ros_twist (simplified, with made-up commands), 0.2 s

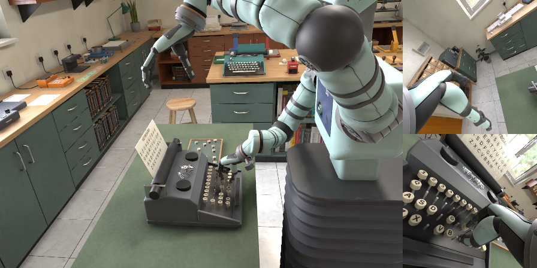R 374 -51 73, 9 -2 -100, 94 -34 9, 11, tips 13 23 105, 13 56 105, 6 37 62. L 467 241 544, 0 0 -100, -87 -50 0, 81, tips 13 10 103, 18 -89 104, 3 -90 105. Base. Camera 306 888 746, 14 -88 -46, -99 -12 -7

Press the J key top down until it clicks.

right_twist: {linear: {x: 0.004, y: -0.011, z: 0.063}, angular: {x: 0.00, y: 0.00, z: 0.00}}
right_gripper: {position: 0.011}
right_thumb: {thumb_x: 0.000, thumb_y: 0.000, thumb_z: 0.000}
right_index: {index_x: -0.001, index_y: -0.005, index_z: 0.004}
right_middle: {middle_x: 0.000, middle_y: 0.000, middle_z: 0.000}
left_twist: {linear: {x: 0.004, y: 0.000, z: -0.002}, angular: {x: 0.00, y: 0.00, z: 0.00}}
left_gripper: {position: 0.081}
left_thumb: {thumb_x: 0.000, thumb_y: 0.000, thumb_z: 0.000}
left_index: {index_x: 0.000, index_y: 0.000, index_z: 0.000}
left_middle: {middle_x: 0.000, middle_y: 0.000, middle_z: 0.000}
cmd_vel: {linear: {x: 0.000, y: 0.000}, angular: {z: 0.00}}
